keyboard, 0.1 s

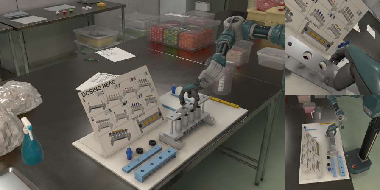R 205 706 1278, -1 100 -3, -74 1 67, 40, tips 15 18 124, 23 73 126, 6 73 125, -10 43 56, -20 38 54. Base. Camera 861, -1 45 89, 100 1 0

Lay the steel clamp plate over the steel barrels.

> f2 x15
